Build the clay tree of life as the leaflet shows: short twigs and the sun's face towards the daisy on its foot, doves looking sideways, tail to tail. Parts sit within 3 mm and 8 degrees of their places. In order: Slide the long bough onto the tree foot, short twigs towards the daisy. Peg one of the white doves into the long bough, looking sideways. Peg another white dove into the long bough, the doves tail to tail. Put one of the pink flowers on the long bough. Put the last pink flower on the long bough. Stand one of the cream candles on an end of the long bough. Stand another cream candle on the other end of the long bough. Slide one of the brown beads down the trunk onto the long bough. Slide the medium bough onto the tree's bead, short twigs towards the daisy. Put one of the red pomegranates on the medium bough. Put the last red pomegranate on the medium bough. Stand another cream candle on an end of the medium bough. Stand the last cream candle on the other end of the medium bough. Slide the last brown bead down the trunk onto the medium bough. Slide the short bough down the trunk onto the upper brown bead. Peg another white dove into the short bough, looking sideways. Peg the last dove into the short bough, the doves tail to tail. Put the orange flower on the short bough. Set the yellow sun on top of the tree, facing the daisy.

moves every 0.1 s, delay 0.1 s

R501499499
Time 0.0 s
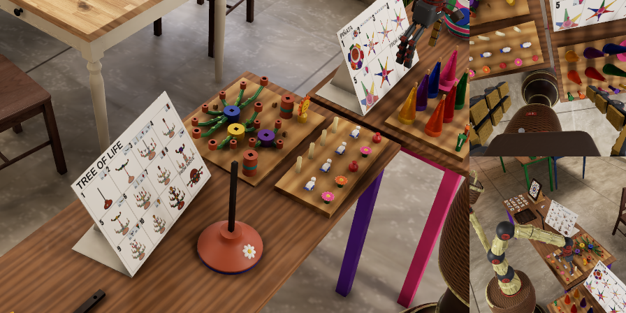C543 R642758637501600500571499570132e688638559

B503503500
B511509500
B520516500
R496499500 B527523501
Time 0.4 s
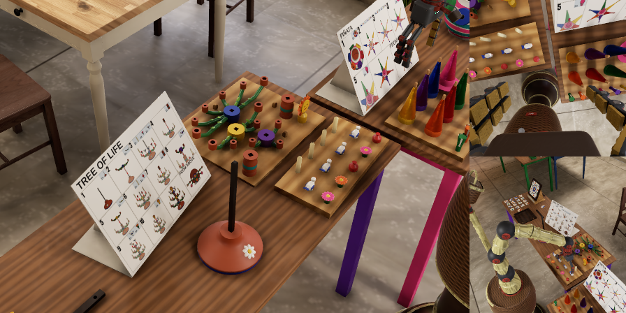C543 R639758638500600500571500570132e685638559

B531527501
B531527501
B528523501
B521517500
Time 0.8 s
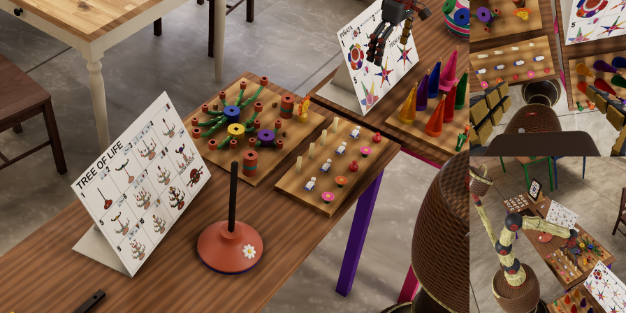C543 R619759639501600500571499570132e668638561

B511509500
hold
hold
hold
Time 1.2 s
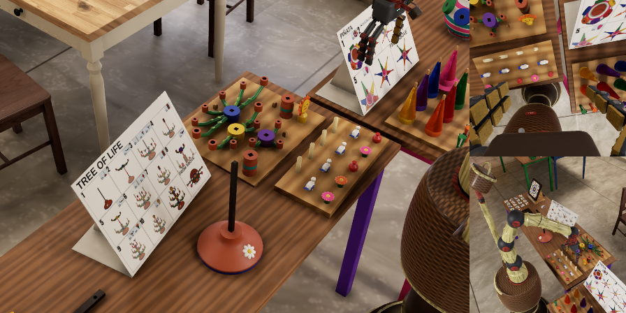C543 R615758639501600500571499570132e662637561

hold
R492503502501497500460
R485506504502493502460
R473511506502487503460
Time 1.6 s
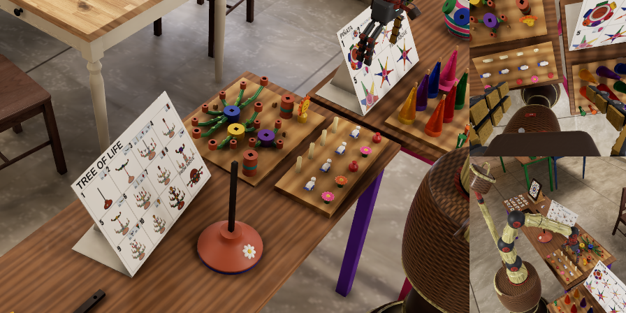C543 R613759640501600501569499572132e661638562

R463516509503481505500
R456520511504478506500
R453522512504477507460
R452522511503477508460
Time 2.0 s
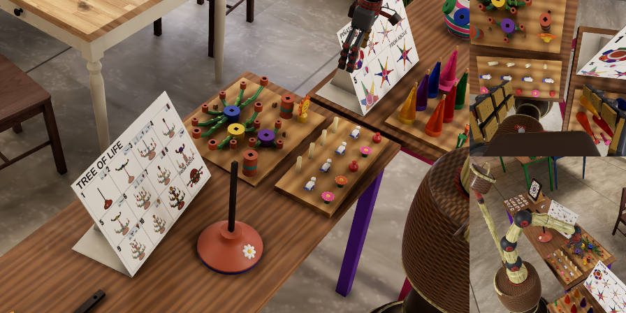C543 R596767644494600504546500589120e653641569

R452521511503477508460
R452520511503477508460
R453521511502477508469
R453521511501477509500
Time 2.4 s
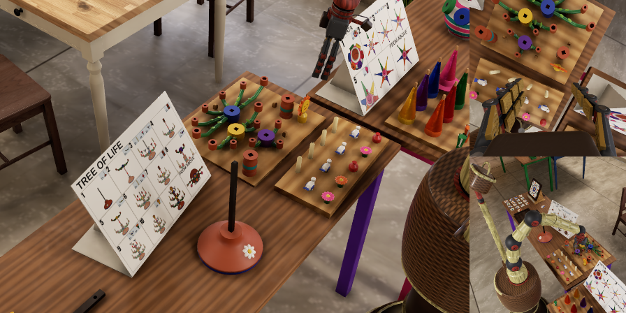C543 R574777649483598502512500599084e642648579

R452522512500477509500
R452521512499477508500
R453521512499476508500
R453521511499476509500
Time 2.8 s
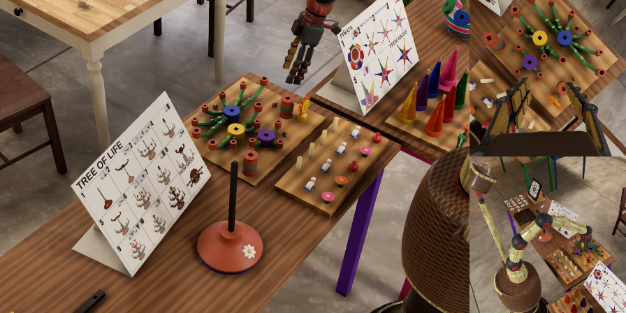C543 R553788654474596493477501597067e630660591

R453521511498477509500
R452521511497477508500
R453521511497477507500
R456520510497479507500
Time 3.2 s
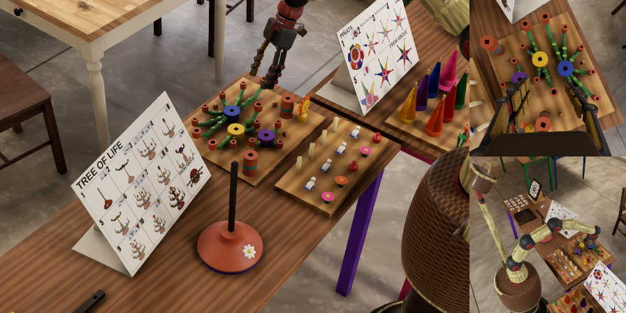C543 R531798659469593478444502583067e616679604

R459518509496480507500
R469521507497484505500
R480526504498489504500
R491525502499495503500
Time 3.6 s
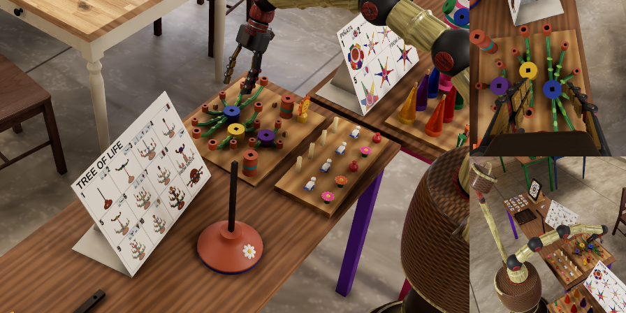C543 R515808663472589465424502565067e603705614

R498519500
R502510500
hold
hold
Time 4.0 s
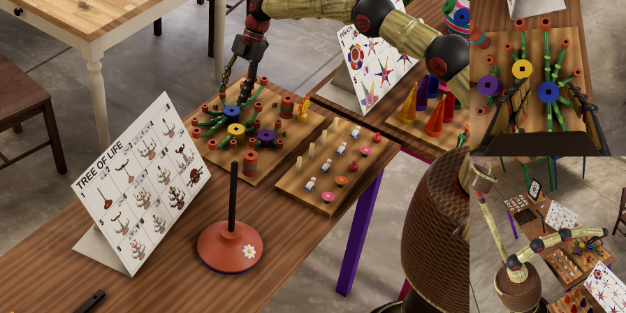C543 R513816663471588463422501563067e601716617

hold
Re498520502
hold
R502500499
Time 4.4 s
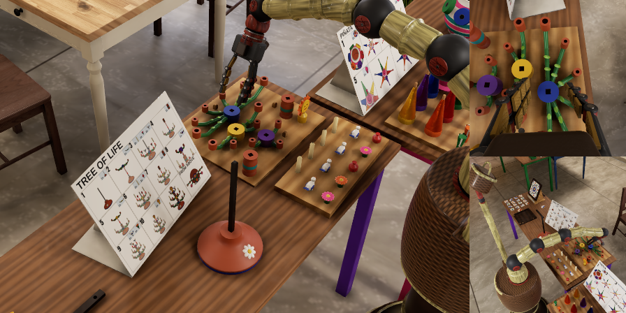C543 R513816664471588463422501563067e601716617

R503505500
R503512500500499501500
R503520501
R503525501
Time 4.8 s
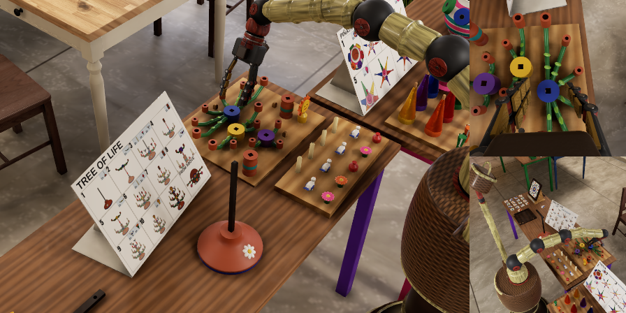C543 R513820664471588463422500562067e601719617

R503524500
R502519500
R502513499
R502507499
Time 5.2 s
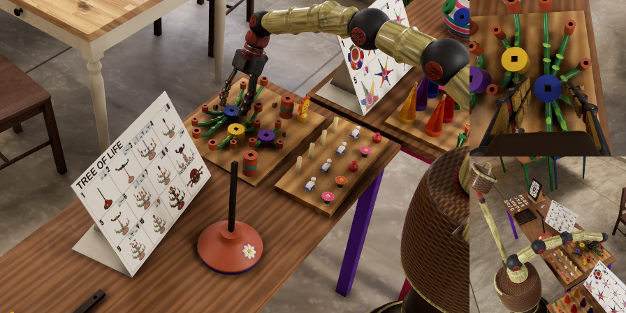C543 R514830664471588463421500562067e600726618

R502502499
hold
R502498499500500500477
hold
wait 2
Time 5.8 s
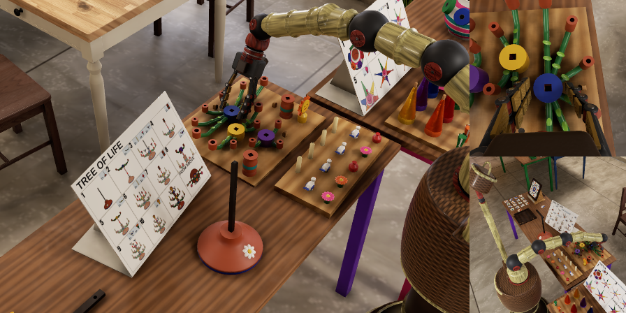C543 R514832664471588463421500562067e600728618

hold
hold
hold
hold
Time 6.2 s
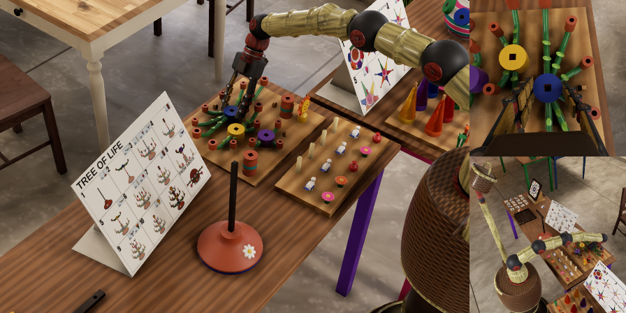C543 R514832664471588463422500562053e600728618

hold
hold
hold
hold
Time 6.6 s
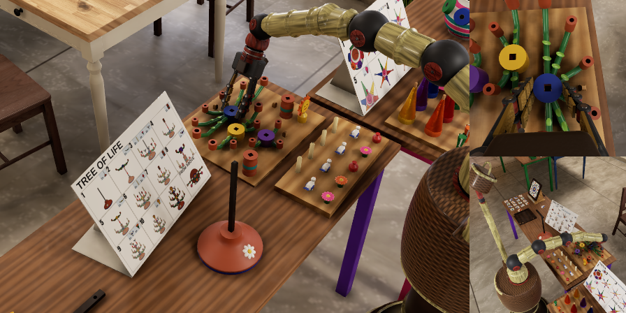C543 R514832664471588463422500562052e600728618

R502491500
R502483500
R501472500
R502465498500501501500
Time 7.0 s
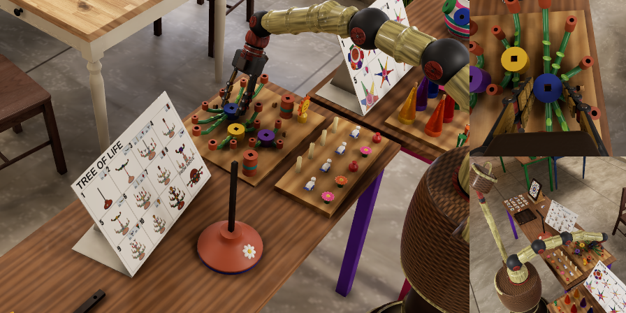C543 R514828664471588463422500562052e600726618

R503461492500505501500
R503461484500510500500
R503467474500516500500
R504474467500520500500
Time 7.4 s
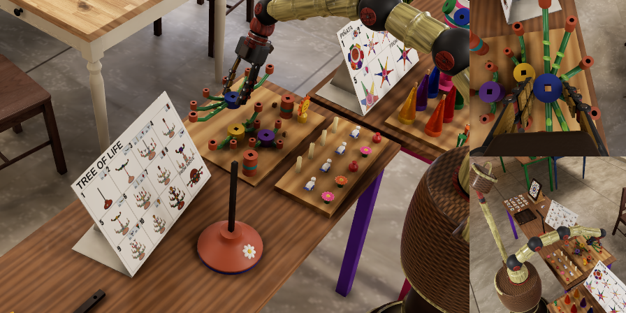C543 R514814659466588467430499571052e603709614

R505477462499522500500
R504475461499524499500
R505473458499526499500
R506473456499527500500
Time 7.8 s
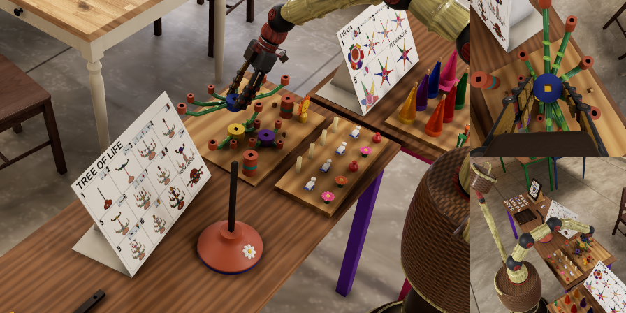C543 R515804643456588482460499592052e609685599

R506473456499527500500
R506473456499527499500
R505474459499525500500
R504478465499521500500
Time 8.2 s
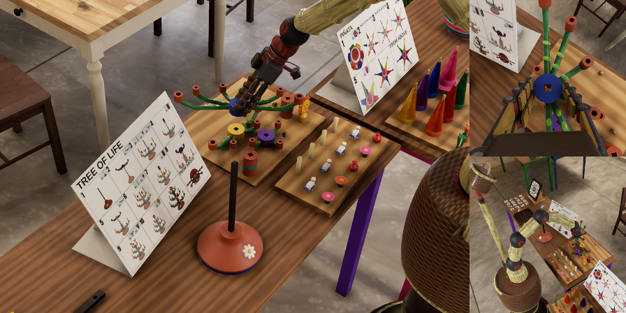C543 R517793623452588502502500600052e616666579

R504481470499518499500
R503483473499516499500
R503485476500515500500
R503486477500514500500
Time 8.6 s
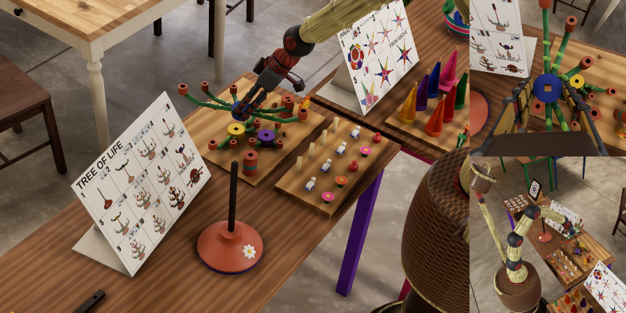C543 R519786610455588514530500595052e620655567

R503486477499513500500
R503485477499513500500
R504484475500515500500
R504482472500518500500
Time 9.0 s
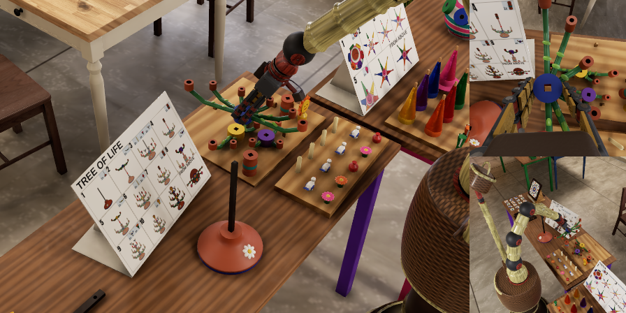C543 R520781600459588523549500587052e622650559

R505481470500519500500
R505478464500523500500
R506475458500527500500
R506474455500528500500
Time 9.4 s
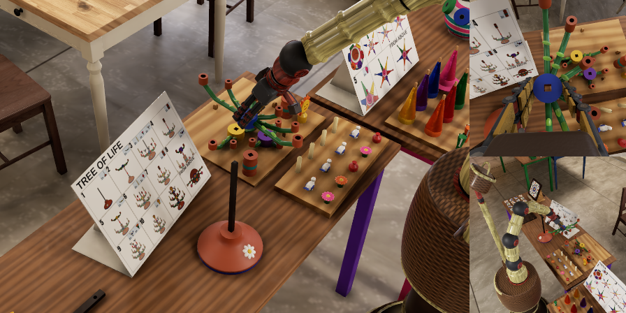C543 R521773586469588536575500566052e626649548

R506474454499528500500
R506475455499528500500
R506474455499528500500
R507474454499528499500
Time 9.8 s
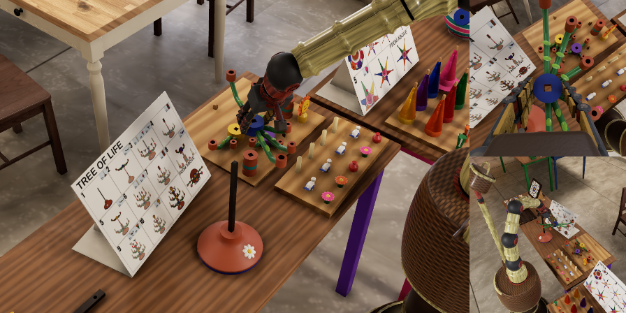C543 R523762566486588546596501528052e625648538

R507475453499528499500
R504475453499528499500
R501474454499528499500
R494474455499528499500
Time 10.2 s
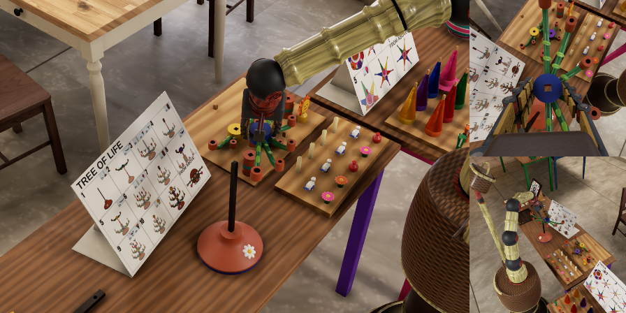C543 R525751546506588547599501485052e619651530

R487476456499527499500
R485480461499524499500
R486486468499519499500
R491500479499513500500
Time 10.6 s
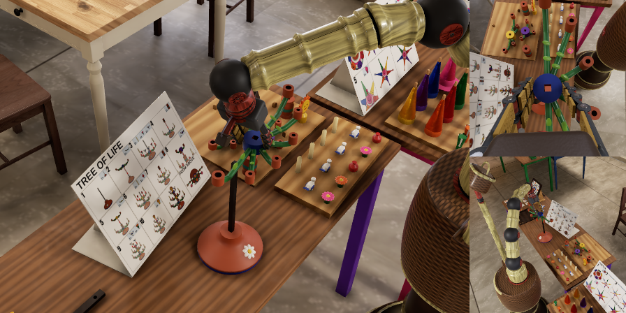C543 R519742528524588541586501449052e605659523

R497514489499507500500
R501519496
R502515499
R502508499
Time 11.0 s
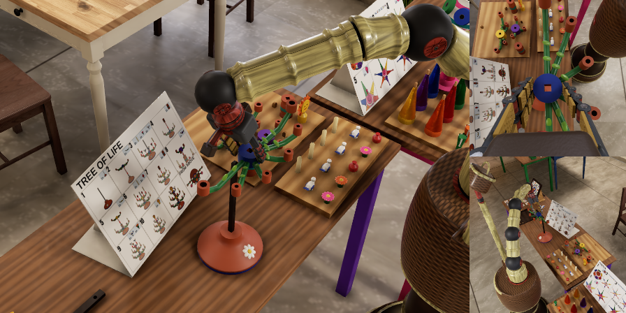C543 R517748524528588539581500441052e599665521

R501501499500500500500
hold
R502497500
hold
hold
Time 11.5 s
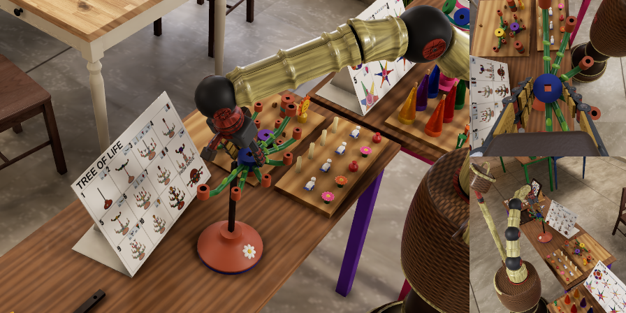C543 R516750524528588539581500441052e598666520

R503496500
R503495500
R503496500
hold
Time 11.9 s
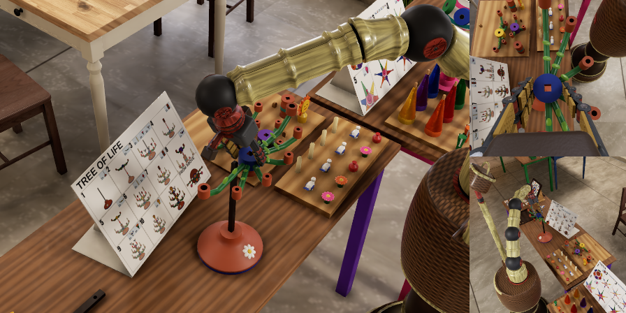C543 R517749524528588539581500441052e599665521

R502497500
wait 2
R501498501
R499498502
R498498502
R497498502
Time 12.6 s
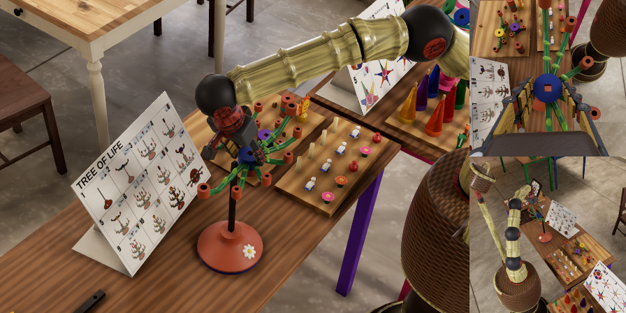C543 R516749524528588539581500441052e598666521

R497499502
R497499503
R497499503
R497498503
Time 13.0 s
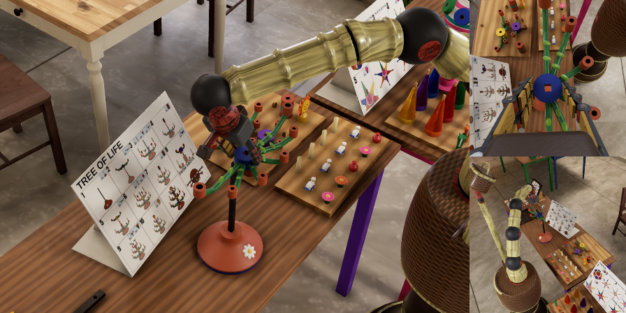C543 R514750525528588539581500441052e596667521

R498499502501499499500
R498499502
R497499502
R497498503
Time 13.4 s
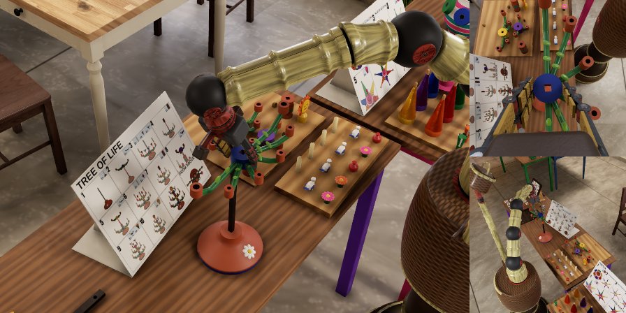C543 R512751526528587540581500442052e594669521

R498499504
R498499503
R497498502
R497498502
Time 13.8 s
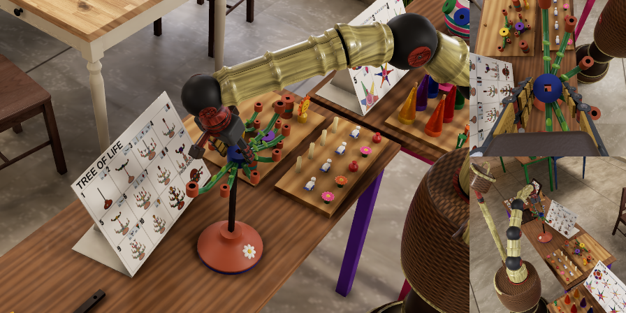C543 R510751528528587539581500442052e593671521

R498500502
R500502501
R501502500
R502502500
